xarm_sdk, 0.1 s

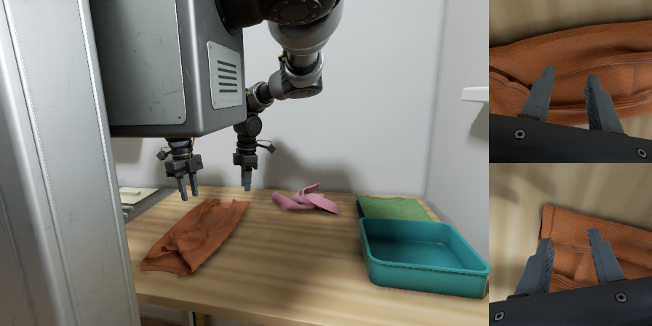R 583 -34 86, 3 8 -100, -87 -49 -6, 37. L 459 117 88, -1 -9 -100, 92 -39 3, 33. Base. Camera -300 -298 388, 93 28 -24, 28 -96 -5
right.set_servo_cartesian([582.9, -33.7, 85.6, -176.4, 3.4, -60.4])
right.set_gripper_position(288)
left.set_servo_cartesian([459.5, 117.3, 87.9, 178.5, 5.3, 67.2])
left.set_gripper_position(252)
base.move(0.0, 0.0, 0.0)

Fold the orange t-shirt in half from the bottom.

right.set_servo_cartesian([585.7, -30.4, 80.5, -176.8, 4.3, -64.9])
left.set_servo_cartesian([483.9, 121.0, 90.3, 178.1, 6.5, 70.7])
